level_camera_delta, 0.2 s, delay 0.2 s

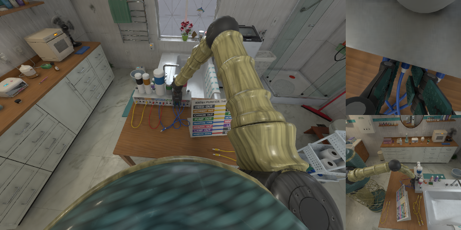R 37 804 741, 1 100 2, 100 -1 -8, 23. Base. Head -18 52. Camera 1660, 0 79 62, 100 0 0

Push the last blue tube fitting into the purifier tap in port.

R491454478500479500503 B500500500
